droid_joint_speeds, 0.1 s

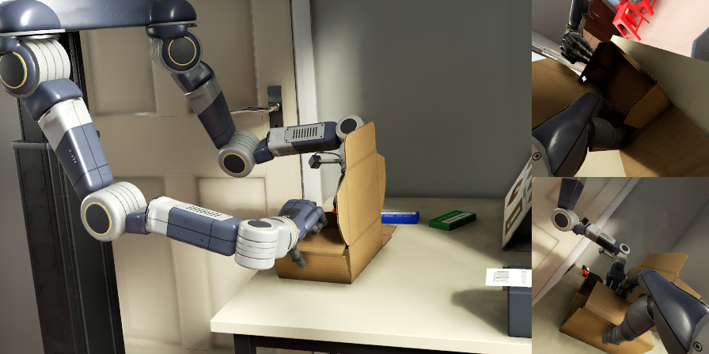R joints -6 32 6 48 80 -92 -101, 488 37 88, -5 73 -69, -6 68 73, 64, tips 15 -4 124, 24 73 125, 6 76 125, -10 41 62, -21 40 56. L joints 53 31 -48 75 60 -85 -98, 495 251 31, 26 2 -97, -7 100 0, 0, tips 19 -45 122, 22 -61 128, 3 -53 124, -10 -40 64, -22 -39 60. Torso joints 588. Base. Camera 1125 -1115 498, -52 83 -21, 85 51 -7

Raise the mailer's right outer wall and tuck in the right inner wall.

[-0.03, -0.03, -0.21, 0.45, -0.49, 0.17, 0.43, 0.52, 0.004, 0.019, -0.003, -0.004, -0.013, -0.002, 0.000, -0.012, -0.006, 0.001, 0.000, -0.010, 0.000, 0.000, 0.000, 0.02, -0.02, 0.00, 0.02, -0.01, -0.01, 0.00, 1.00, 0.000, 0.000, 0.000, 0.000, 0.000, 0.000, 0.000, 0.000, 0.000, 0.000, 0.000, 0.000, 0.000, 0.000, 0.000, 0.000, 0.000, 0.000, 0.00]
